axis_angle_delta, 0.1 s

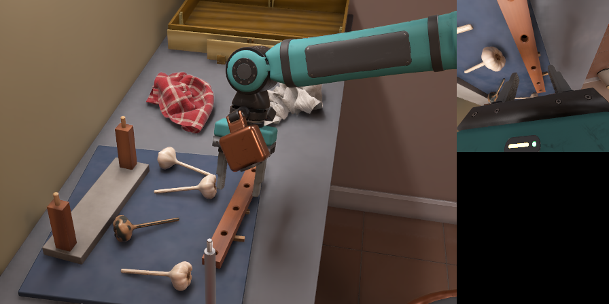R 561 215 76, -10 36 -93, -97 -26 0, 60. Camera 75 994 822, 44 -68 -59, -83 -55 0

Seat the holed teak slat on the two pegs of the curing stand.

position: -0.4 0.9 -2.1
